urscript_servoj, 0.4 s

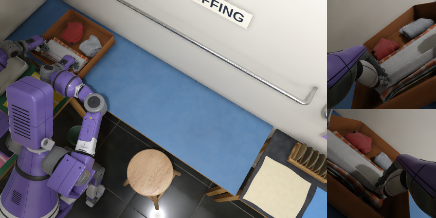R joints 129 -14 -87 78 40 -90 87, 564 225 831, 22 1 -98, 97 6 22, 0, tips 15 41 125, 22 53 126, 1 50 126, -12 47 122. L joints 121 86 -79 103 78 -45 16, 581 421 832, 22 -2 -98, -97 9 -22, 0, tips 16 -39 125, 22 -54 127, 4 -51 126, -13 -47 121. Torso joints 217. Base. Camera 156 -570 2126, 31 16 -93, 49 -87 1
servoj([2.2482, -0.2471, -1.5263, 1.3550, 0.6944, -1.5731, 1.5137]) # right
rq_move(255) # right
set_thumb([0.015, 0.041, 0.125]) # right
set_index([0.022, 0.053, 0.126]) # right
set_middle([0.001, 0.050, 0.126]) # right
set_ring([-0.012, 0.047, 0.122]) # right
servoj([2.1108, 1.5049, -1.3810, 1.7902, 1.3632, -0.7773, 0.2754]) # left
rq_move(255) # left
set_thumb([0.016, -0.039, 0.125]) # left
set_index([0.022, -0.054, 0.127]) # left
set_middle([0.004, -0.051, 0.126]) # left
set_ring([-0.013, -0.047, 0.121]) # left
set_torso([0.217])
set_base([0.000, 0.000, 0.0000])

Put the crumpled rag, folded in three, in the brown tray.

servoj([2.2579, -0.2708, -1.4810, 1.2647, 0.8216, -1.5782, 1.4479]) # right
set_thumb([0.020, 0.079, 0.104]) # right
set_index([0.018, 0.026, 0.113]) # right
set_middle([0.005, 0.037, 0.119]) # right
servoj([2.1397, 1.4461, -1.3568, 1.7273, 1.4194, -0.9567, 0.2283]) # left
set_thumb([0.020, -0.079, 0.103]) # left
set_index([0.018, -0.027, 0.113]) # left
set_middle([0.005, -0.039, 0.118]) # left
